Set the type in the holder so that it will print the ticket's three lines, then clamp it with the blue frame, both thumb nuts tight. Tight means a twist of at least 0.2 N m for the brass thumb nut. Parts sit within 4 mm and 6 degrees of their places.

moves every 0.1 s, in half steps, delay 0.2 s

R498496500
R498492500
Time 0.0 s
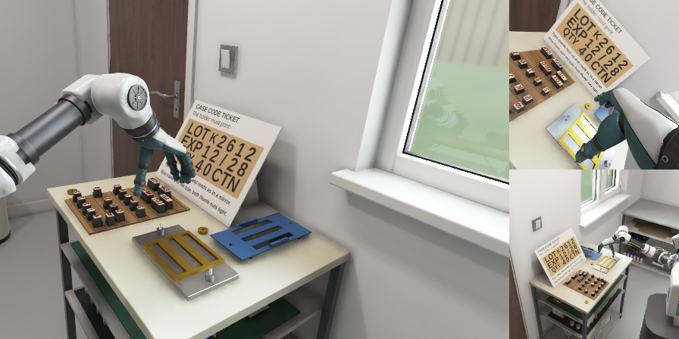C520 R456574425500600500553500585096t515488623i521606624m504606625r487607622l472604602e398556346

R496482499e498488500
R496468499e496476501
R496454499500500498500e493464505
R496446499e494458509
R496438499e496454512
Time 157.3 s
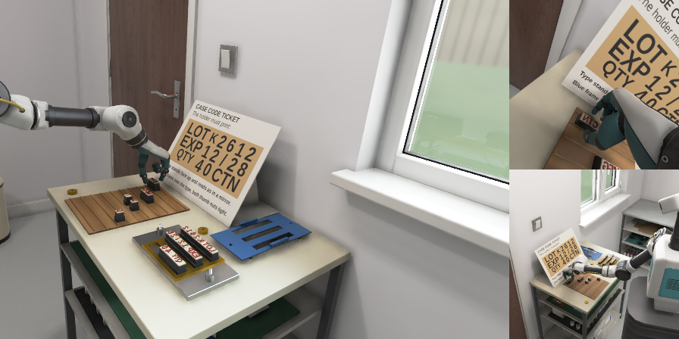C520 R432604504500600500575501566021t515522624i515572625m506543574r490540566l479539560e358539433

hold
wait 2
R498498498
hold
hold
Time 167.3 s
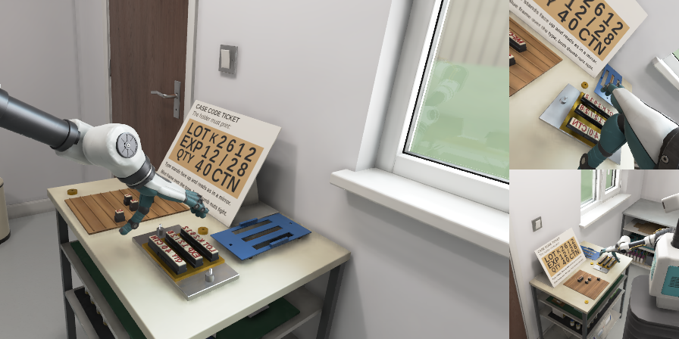C520 R461595416500600500573499568096t515463606i521630607m504630608r487631604l469625584e386508356

B489479517
B488478518
B487476520
B486474522
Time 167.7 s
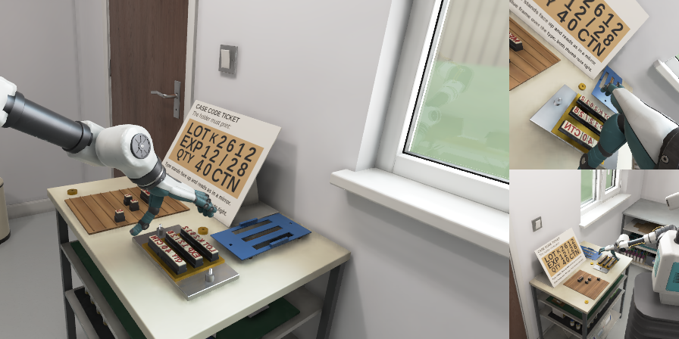C520 R466594416500600500570499571096t515463606i521630607m504630608r487631604l469625583e393508353

B485472523
B485471524
B484469526
B483467527
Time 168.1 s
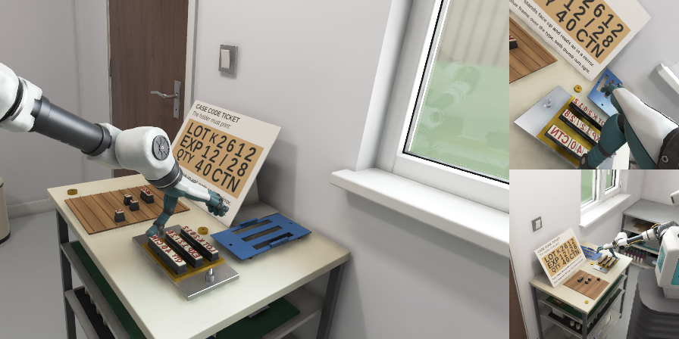C520 R473595418500600500566499575096t515463606i521630607m504630608r487631604l469625583e404508350

B482466528
B481465529
B481465529
B481464530
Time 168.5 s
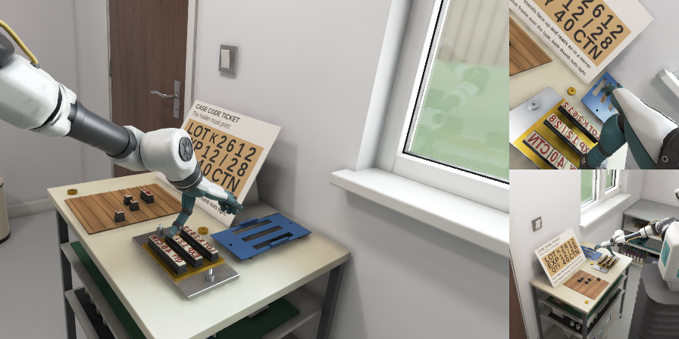C520 R481595420500600500559499580096t515463606i521630607m504630608r487631604l469625583e418508347

B480462531
B480462531
B480461532
B480461532
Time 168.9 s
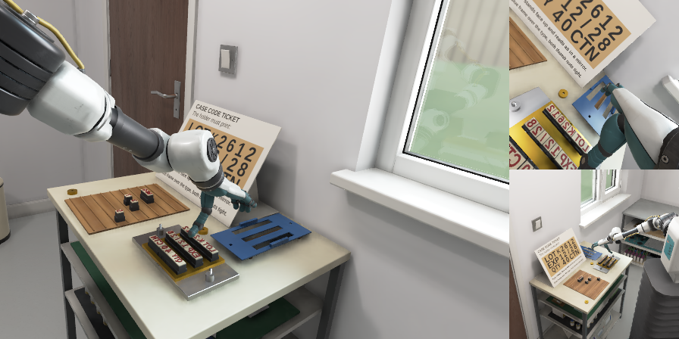C520 R490594423500600500552499585096t515463606i521630607m504630608r487631604l469625583e433508345

B480461532
B480462531
B479461532
B480462532
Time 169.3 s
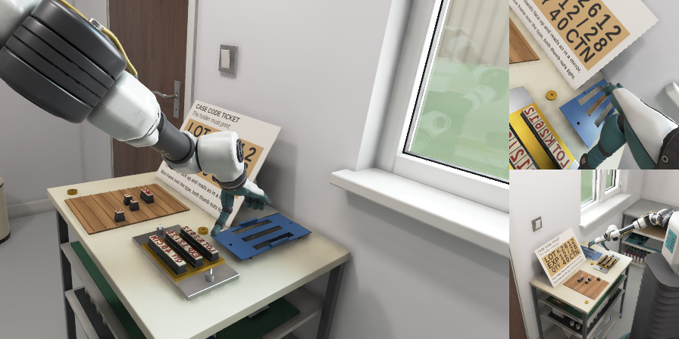C520 R499595427500600501544499590096t515463606i521630607m504630608r487631604l469625583e450508345

B480462531
B480463531
B481464530
B482464529
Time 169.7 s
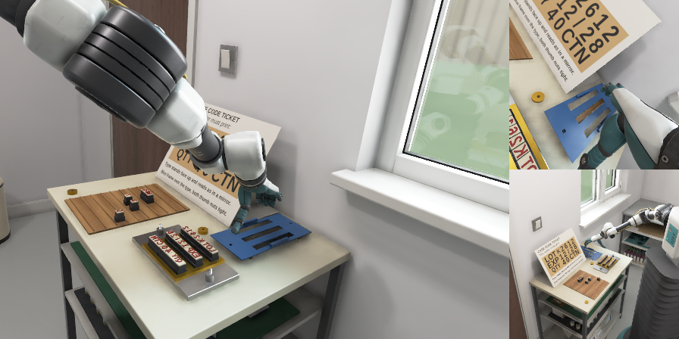C520 R508594432500600501536499593096t515463606i521630607m504630608r487631604l469625583e466508345

B482466527
R496496501498500500500 B482467527
B483468527
B484470525
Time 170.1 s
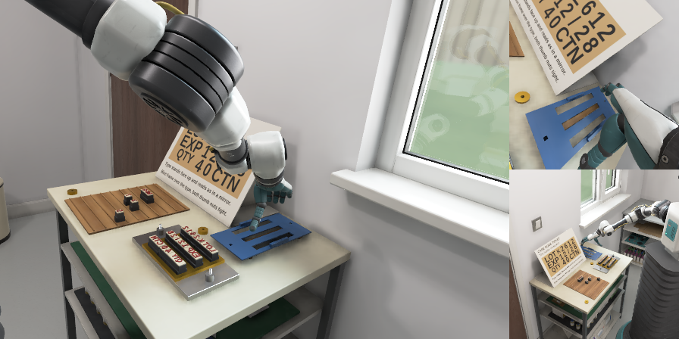C520 R516595438500600500528500596096t515463606i521630607m504630608r487631604l469625583e481508347

B485472524
B486473522
B487475521
B488477519
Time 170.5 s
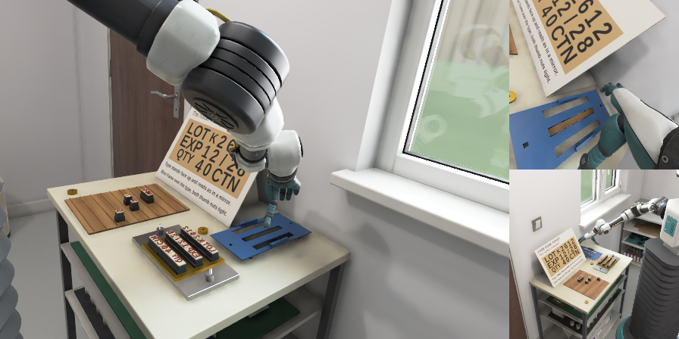C520 R521594443500600500521500598096t515463606i521630607m504630608r487631604l469625583e494508351

B488479518
B489481516
B491483514
B492485512
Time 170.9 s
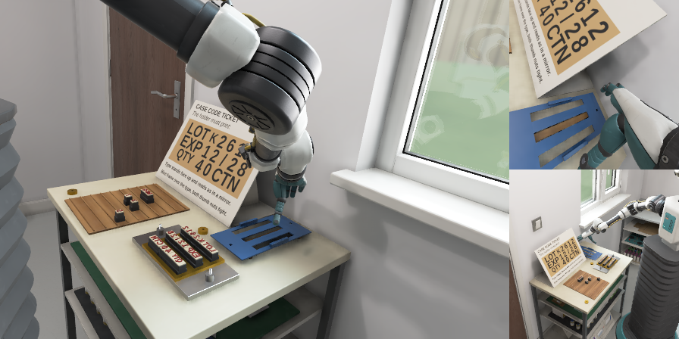C520 R526595447500600500516500599096t515463606i521630607m504630608r487631604l469625583e504508354

B493487510
B494490509
B496492507
B497495504
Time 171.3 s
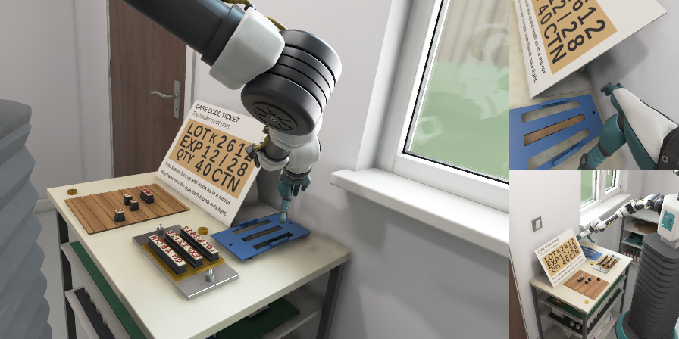C520 R529595450500600500512500599096t515463606i521630607m504630608r487631604l469625583e510508356

B499497502
hold
hold
hold
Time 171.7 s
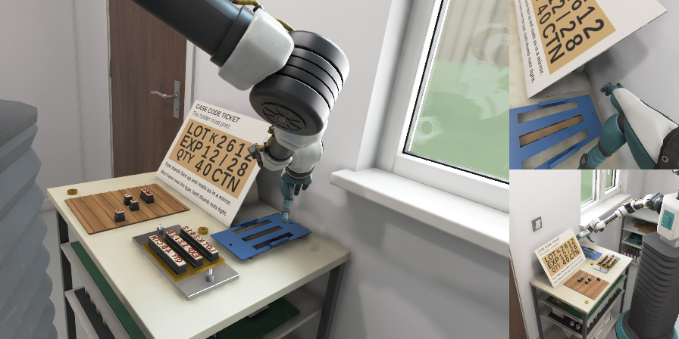C520 R529594451500600500511500599096t515463606i521630607m504630608r487631604l469625583e513508356

hold
hold
R493498495500494500500t500505505i500495505m500495505r500495505l501496504
R489498490500488500500
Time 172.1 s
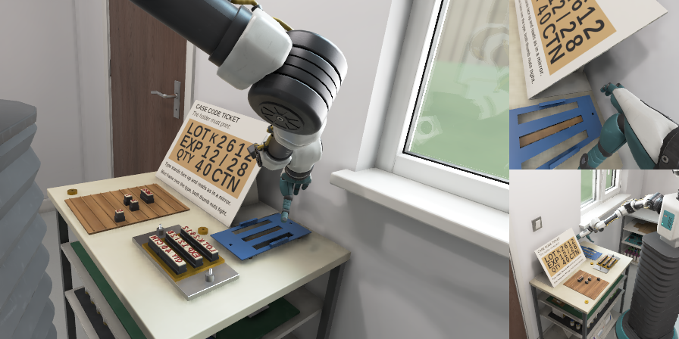C520 R529594451500600500511500599096t515463606i521630607m504630608r487631604l469625583e513508357

R484500485500476500500m500495504
R483502481500468500500t500503502i500494504m500494504r500495504
R481502481500462500500t500503502i500495504m500495504r500495504l501500501
R483504483500460500500t500503502l499504496
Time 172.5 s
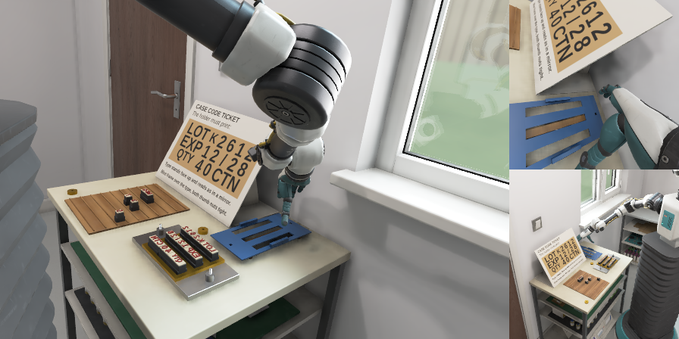C520 R528595449500600500501500600096t515468611i521625612m504625613r488626609l470621588e514506357

R482504487500460500500t500503502
R480504489500458500500t500503502
R480504489498458500500t500499500i500498501m500499501l500499501
R480504489500458500500t500503502i500496502m500498501
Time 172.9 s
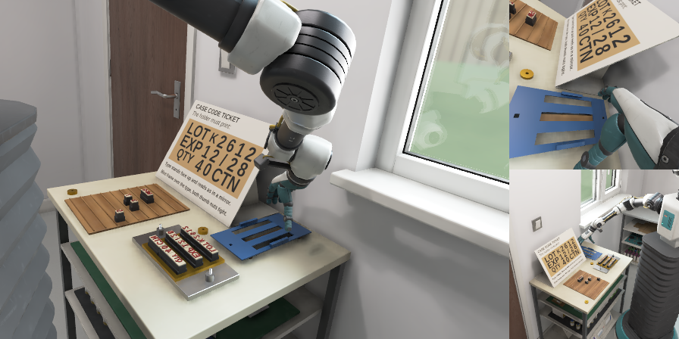C520 R525597446500600500475500597096t515472613i521620615m504621616r488621613l470624585e515502359

R480508489500460500500t500499500i500499500m500499500l502494507
R482508489500462500500t500501501i500502499m500501499
R481508491500466500500
R483506491500472500500
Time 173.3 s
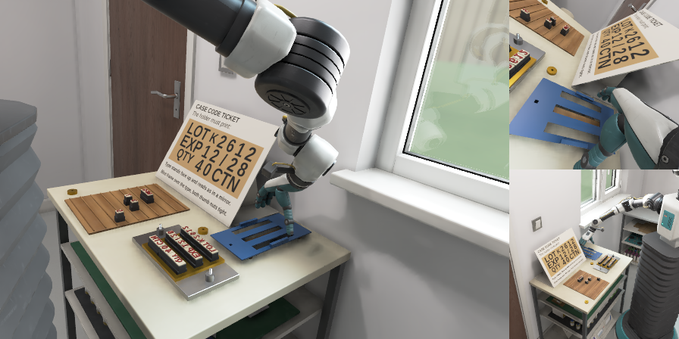C520 R522599444500600500450500586096t515473615i521618616m504619617r488621613l471619590e514504362

R485506493500480500500
R489504494500488500500
hold
hold
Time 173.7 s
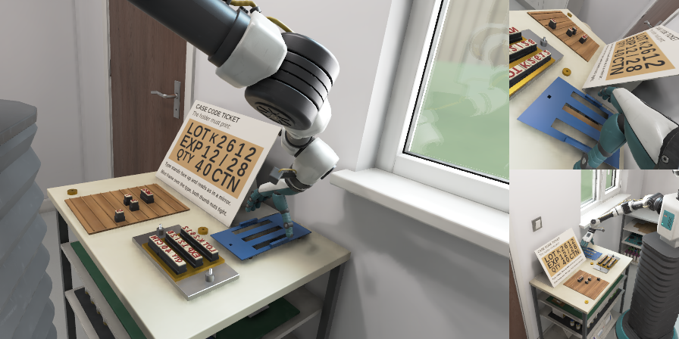C520 R519601443500600501435499576096t515473615i521620615m504621616r488621613l472617592e511508363

hold
R493504505498500500500
R488512512
R486520514
R488520510500500498500
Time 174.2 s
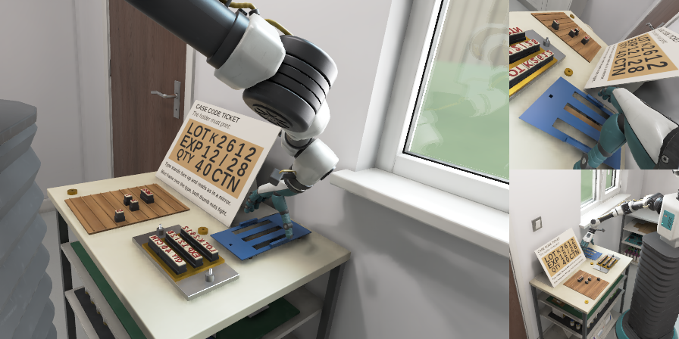C520 R519601443500600500434500575096t515473615i521620615m504621616r488621613l472617592e511510364

R491520505
R493518503
R496516501
R496512499
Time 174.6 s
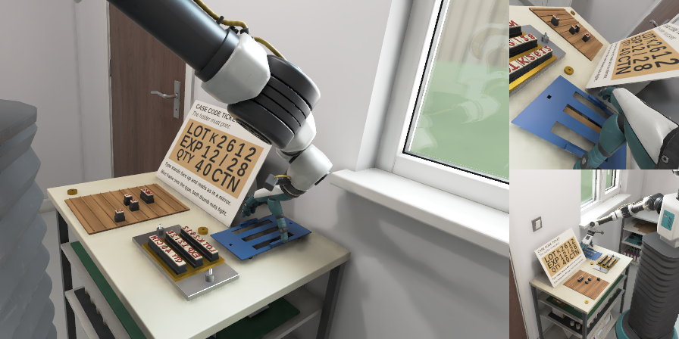C520 R517606445500600500434500575096t515473615i521620615m504621616r488621613l472617592e506516366

R496506497
hold
hold
R498496500
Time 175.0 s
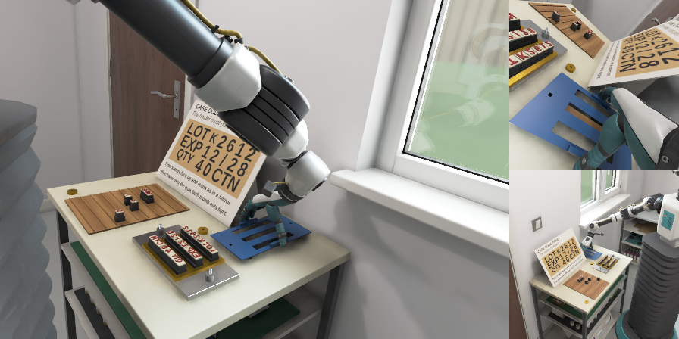C520 R516609445500600500434500575096t515473615i521620615m504621616r488621613l472617592e504519367

hold
Rt500505503i500494504m500495504r500495504l500495505
hold
Ri500494504m500495503r500494504l500495504
Ri500499500m500494503r500494503l500496503
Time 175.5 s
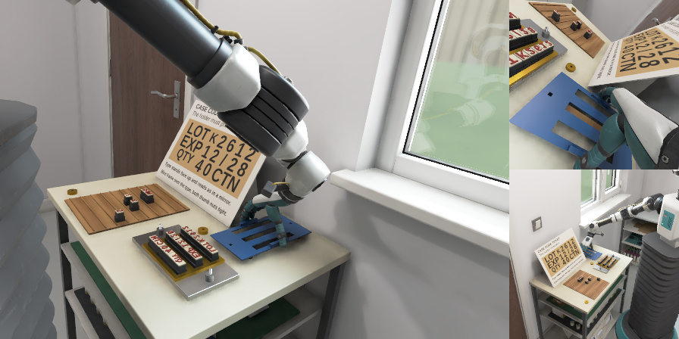C520 R516609445500600500434500575096t515475616i521618617m504619618r488619615l472615595e504519367

Rt500503500i500496501m500498500r500494503l500496503
Rt500513504i500491503m500496500r500497501
Rt501524507i500486505m500495501r500497501
Rt500525507i500486505m500494501r500496501
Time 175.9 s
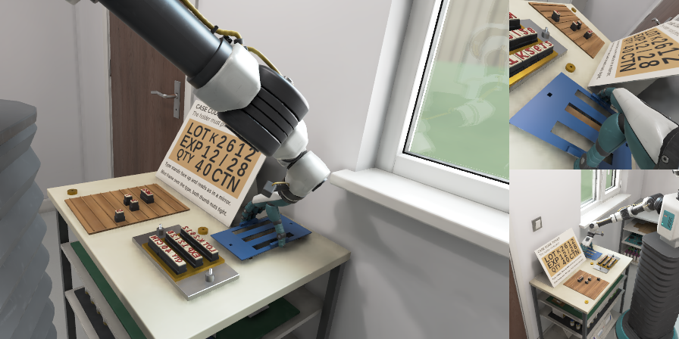C520 R516609445500600500434500575096t515477617i521615618m504614620r488614618l472609599e504519367

Rt500526507i500485506m500492503l500498501
hold
Ri500484505m500491502
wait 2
R498490498
R502482498
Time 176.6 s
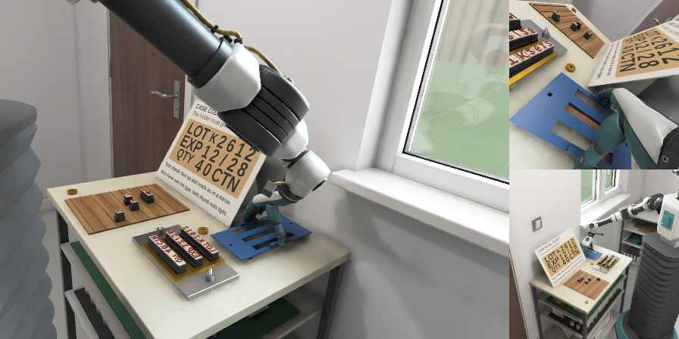C520 R516609445500600500434500575096t515479618i521614619m504614621r488614618l472606601e504519367

R511476498500504500500
R519474497500510500500
R517480493500520500500
R511488492500528500500t498525506m500492502
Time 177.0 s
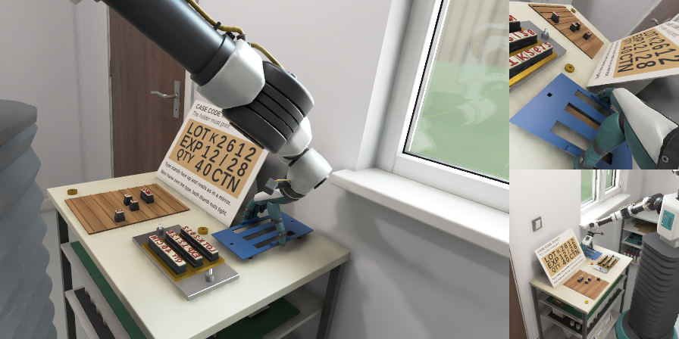C520 R518607445500600500435500576096t516480619i521614619m504614621r488614618l472606601e505517367

R502494490500536500500
R498494489500538498500
R494492489500540498500
R492492489500538500500
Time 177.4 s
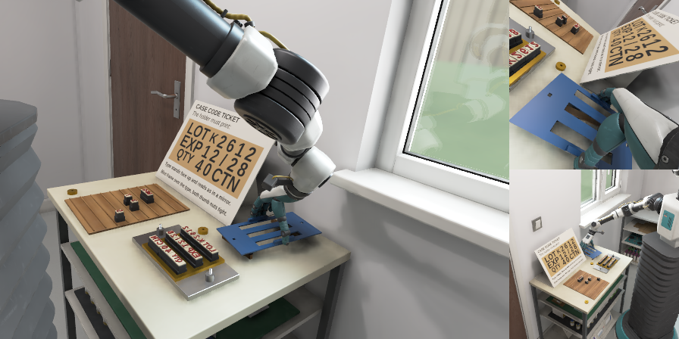C520 R521605444500600500448500586096t516479619i521614619m504614621r488614618l472606601e509513362

R489492490500534500500
R489490492500530500500
R487488492500528500500
R487488492500528500500
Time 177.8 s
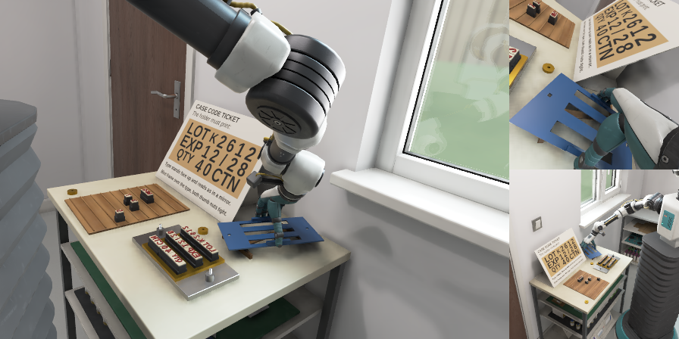C520 R520605441500600499471501596096t515479619i521614619m504614621r488614618l472606601e512509356

R486488489500526500500
R486486489502526500500
R486484489500526500500t497525506m501492502r501496501
R484482489500528500500
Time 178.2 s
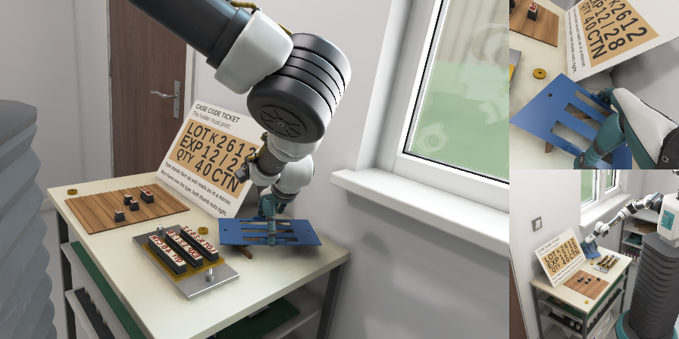C520 R518603440500600499489501599096t515479619i521614619m504614621r488614618l472606601e512509351

R482480487500530500500
R478480484500532500500
R475480482500536500500t500524506i499485505
R471478481500538500500
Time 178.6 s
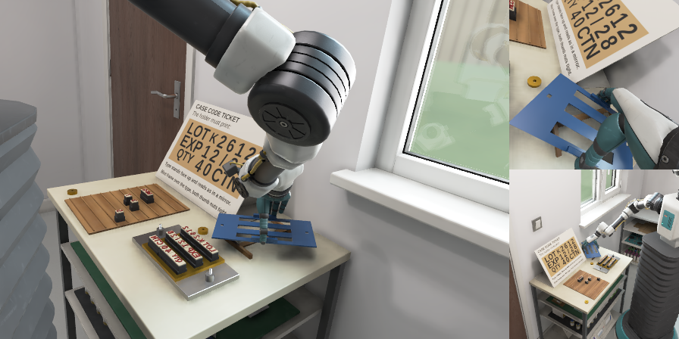C520 R516601438500600499507501600096t514479619i522614619m505614621r488614617l472606601e513508347

R465478478500540500500
R459480477500540500500
R450484473500542500500
R440486472500540500500t500523506i499486505
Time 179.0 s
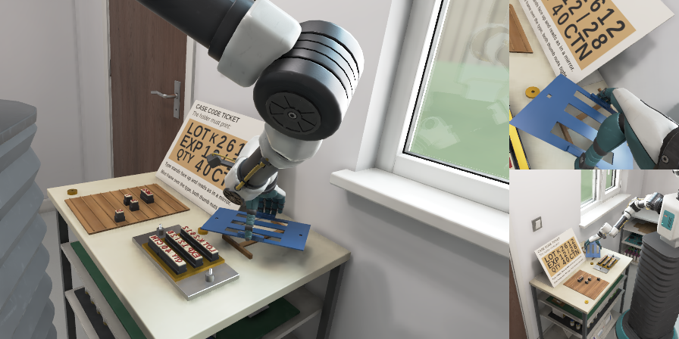C520 R511598434500600499531501595096t514479619i521614619m505614621r488614617l472606601e514506344

R430492468500538500500
R422498467500534500500t500522505m500493501
R416502466500530500500t500521505
R414504468498524500500t500520505i499487504
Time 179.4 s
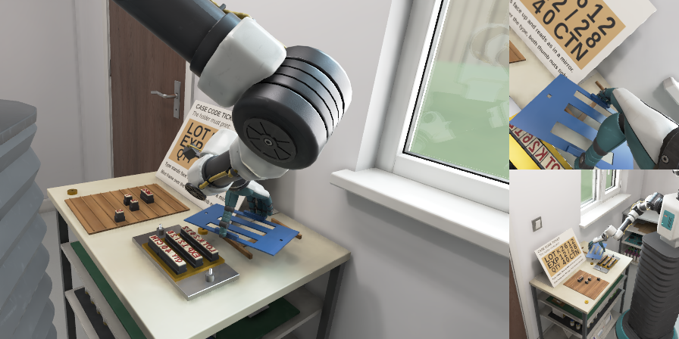C520 R500596429500600500556500583096t515479619i521614620m505614621r488614617l472606601e508515337

R416504466498520500500
R418502466498516500500i499486505
R428500470500512500500t498521505i499485505m500492502r500496502
R439502474500508500500t498522505
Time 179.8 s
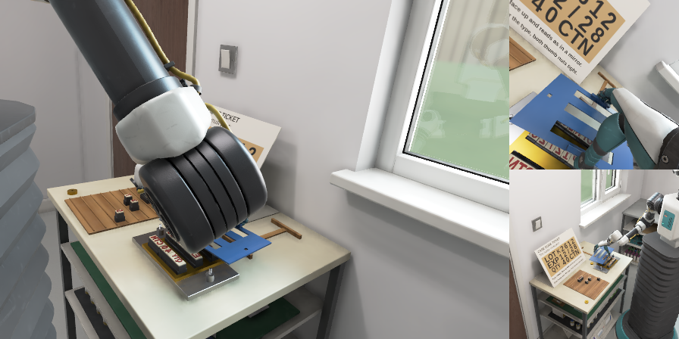C520 R485597422500600500569500572096t516480619i521614619m504614621r488614617l472606601e487534327

R459506481500506500500
R473510490r500494502
R486508498
Rt497521505
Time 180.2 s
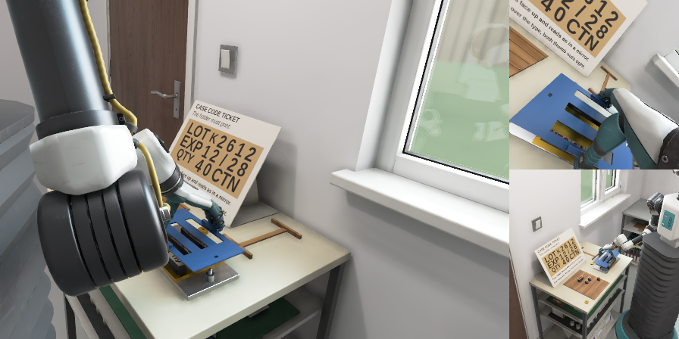C520 R473598416500600500574500567096t516480619i521615619m504614621r488614618l472606601e469543320

hold
hold
R498496500
hold
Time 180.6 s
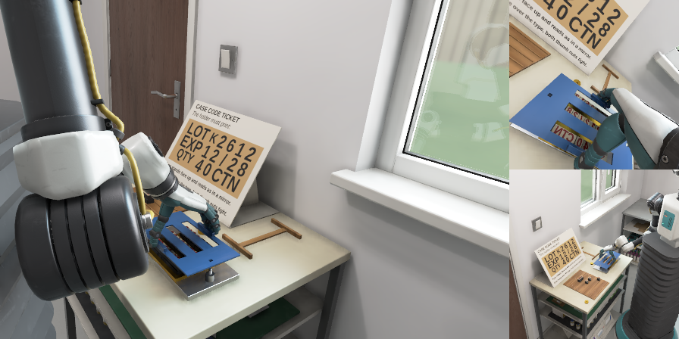C520 R471599416500600500574500567096t515480619i521615619m504614621r487614618l472606601e466544320

R500498502
Rt497520505i500486505
R500498502
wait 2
R498498500500500502500
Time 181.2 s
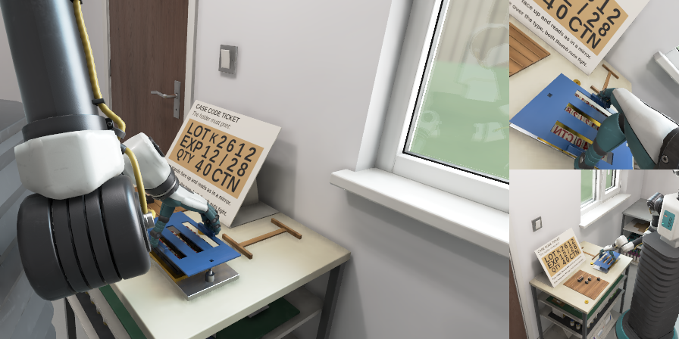C520 R472599416500600500574500567096t515480619i521614619m504614621r487614618l472606601e466543320

R496502497503500505500t497519505r501495502
R496506497505500505500
R496508499
R498508502
